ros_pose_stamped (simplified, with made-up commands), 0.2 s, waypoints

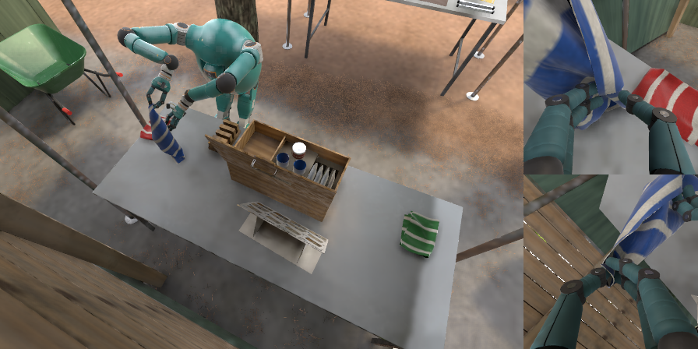R 586 -88 366, 82 -16 -55, -33 65 -68, 0, tips 0 -4 147, 12 1 146, -12 5 148. L 557 -104 163, 70 -45 -55, -62 -77 -15, 21, tips 0 19 145, 12 -19 147, -12 -18 147. Base. Camera 1235 861 1382, -43 -23 -87, -42 91 -3
right_pose: {position: {x: 0.5859, y: -0.0883, z: 0.3657}, orientation: {x: -0.330, y: 0.816, z: -0.257, w: 0.399}}
right_gripper: {position: 0.0000}
right_thumb: {thumb_x: 0.0000, thumb_y: -0.0044, thumb_z: 0.1465}
right_index: {index_x: 0.0115, index_y: 0.0014, index_z: 0.1458}
right_middle: {middle_x: -0.0115, middle_y: 0.0050, middle_z: 0.1478}
left_pose: {position: {x: 0.5566, y: -0.1041, z: 0.1625}, orientation: {x: 0.819, y: -0.325, z: 0.463, w: 0.093}}
left_gripper: {position: 0.0207}
left_thumb: {thumb_x: 0.0000, thumb_y: 0.0194, thumb_z: 0.1455}
left_index: {index_x: 0.0115, index_y: -0.0186, index_z: 0.1466}
left_middle: {middle_x: -0.0115, middle_y: -0.0182, middle_z: 0.1467}
base: {forward: 0.0000, left: 0.0000, turn_left: 0.000}

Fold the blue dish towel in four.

right_pose: {position: {x: 0.5858, y: -0.0883, z: 0.3659}, orientation: {x: -0.330, y: 0.816, z: -0.257, w: 0.399}}
right_gripper: {position: 0.0006}
right_thumb: {thumb_x: 0.0000, thumb_y: 0.0265, thumb_z: 0.1253}
right_index: {index_x: 0.0115, index_y: -0.0194, index_z: 0.1332}
right_middle: {middle_x: -0.0115, middle_y: -0.0213, middle_z: 0.1324}
left_pose: {position: {x: 0.5633, y: -0.1059, z: 0.1617}, orientation: {x: 0.819, y: -0.325, z: 0.463, w: 0.093}}
left_gripper: {position: 0.0209}
left_thumb: {thumb_x: 0.0000, thumb_y: 0.0194, thumb_z: 0.1454}
left_index: {index_x: 0.0115, index_y: -0.0185, index_z: 0.1466}
left_middle: {middle_x: -0.0115, middle_y: -0.0177, middle_z: 0.1466}
